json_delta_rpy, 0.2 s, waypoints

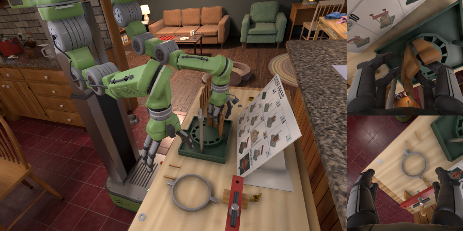R 509 -391 231, 0 0 -100, 60 80 0, 126, tips 18 -74 147, 18 74 147, -18 74 147, -18 -74 147. L 606 -24 118, 0 0 -100, -49 -87 0, 46, tips 18 31 147, 18 -31 146, -18 -11 147, -18 12 147. Base. Camera 716 -755 668, -35 74 -58, 93 35 -11

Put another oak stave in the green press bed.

{"right": {"position": {"x": 0.4, "y": -0.2, "z": -0.2}, "index": {"index_x": 0.0, "index_y": -0.1, "index_z": 0.0}, "middle": {"middle_x": 0.0, "middle_y": -0.1, "middle_z": 0.0}, "ring": {"ring_x": 0.0, "ring_y": 0.1, "ring_z": 0.0}}, "left": {"position": {"x": 0.1, "y": 0.5, "z": 0.1}, "grip": 0.39, "thumb": {"thumb_x": 0.0, "thumb_y": 2.0, "thumb_z": 0.0}, "index": {"index_x": 0.0, "index_y": -2.0, "index_z": 0.0}, "middle": {"middle_x": 0.0, "middle_y": -1.8, "middle_z": 0.2}, "ring": {"ring_x": 0.0, "ring_y": 1.8, "ring_z": 0.2}}, "base": {"forward": -0.1, "left": -0.2, "turn_left": 0.0}}
